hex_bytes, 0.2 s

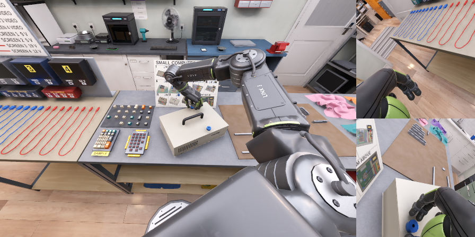R 83 459 506, 0 100 0, 99 0 -15, 28, tips 15 26 124, 24 69 125, 6 69 125, -10 41 62, -21 40 56. L -564 353 -12, 0 100 0, 89 0 -46, 39, tips 15 -20 124, 23 -74 126, 6 -74 125, -10 -40 66, -21 -39 60. Base. Head -28 48. Camera 572, 0 74 67, 100 0 0

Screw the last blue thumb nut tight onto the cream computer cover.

8087FC7FE7FF803347B7F8008008008008008008007F080180180680C7F880180C800800800800800800966800800800800800800800800800800800800800800800800800800800800
